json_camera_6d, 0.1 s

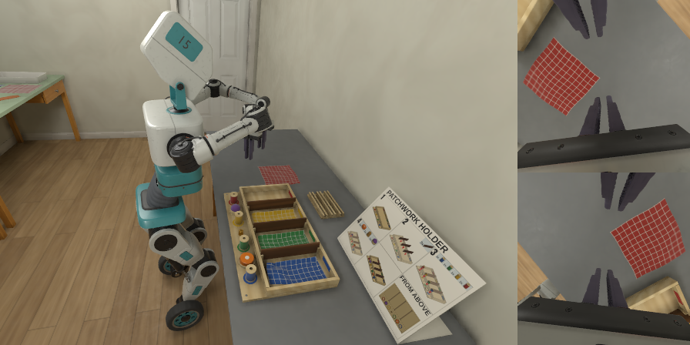R -54 -87 1439, -4 85 52, 89 27 -37, 15. L 14 -155 1554, -4 85 52, -89 -27 37, 15. Base. Camera 803, 7 -84 -53
{"right": {"position": [-0.054, -0.087, 1.439], "rotation": [0.455, -0.448, 0.770, 0.890, 0.265, -0.372], "gripper": 0.015}, "left": {"position": [0.014, -0.155, 1.554], "rotation": [-0.457, 0.447, -0.769, -0.888, -0.270, 0.372], "gripper": 0.015}, "base": [0.000, 0.000, 0.000]}

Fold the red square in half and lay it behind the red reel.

{"right": {"position": [-0.046, -0.083, 1.437], "rotation": [0.428, -0.457, 0.780, 0.903, 0.251, -0.348], "gripper": 0.015}, "left": {"position": [0.019, -0.152, 1.554], "rotation": [-0.430, 0.456, -0.779, -0.902, -0.256, 0.348], "gripper": 0.015}, "base": [0.000, 0.000, 0.000]}
